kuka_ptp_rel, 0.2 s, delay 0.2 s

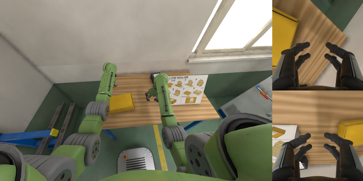R joints 1 -23 75 62 53 -133 -41, 497 -183 181, 14 6 -99, 0 100 6, 35, tips 18 -26 146, 18 26 146, -18 26 146, -18 -25 146. L joints -9 29 36 36 20 -104 -109, 702 159 177, 30 16 -94, 82 47 34, 42, tips 19 29 147, 18 -29 147, -18 -29 147, -18 29 146. Torso joints 807. Base. Head -7 53. Camera 103 2 826, 60 -8 -80, -12 -99 1

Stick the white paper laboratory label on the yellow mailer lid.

R: PTP_REL {A1 -0.33, A2 -0.46, A3 0.30, A4 0.32, A5 -0.08, A6 -0.11, A7 0.35}
R: GRIP(35.8)
L: PTP_REL {A1 0.20, A2 -0.59, A3 0.48, A4 0.44, A5 0.27, A6 -0.26, A7 -0.10}
L: GRIP(41.5)
SET_base({forward 28.4, left -48.7, turn_left -5.98})
